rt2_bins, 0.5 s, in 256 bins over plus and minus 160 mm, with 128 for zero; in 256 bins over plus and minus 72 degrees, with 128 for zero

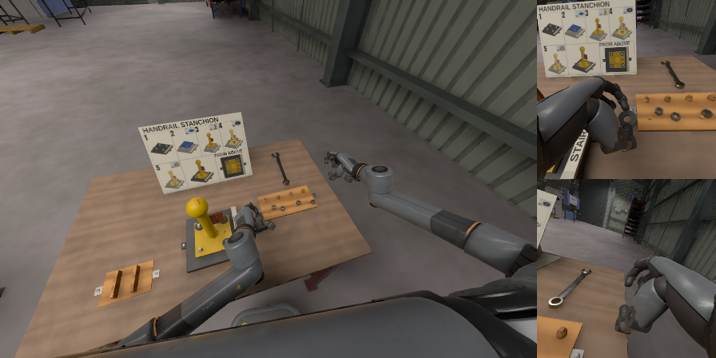R 606 -334 970, 38 37 -85, 92 -10 37, 20, tips 17 21 107, 26 72 109, 6 44 75, -13 40 66. L 449 -21 912, 30 -47 -83, -89 -45 -7, 13, tips 17 -25 108, 26 -65 110, 6 -45 64, -13 -42 57. Base. Camera 125 -11 1524, 64 -9 -77, -14 -99 0

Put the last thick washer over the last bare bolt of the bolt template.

0 128 128 128 128 128 128 201 128 128 128 128 128 128 128 128 128 128 128 128 59 199 132 125 128 135 254 128 128 128 128 128 128 128 128 128 128 128 128 128 128 128
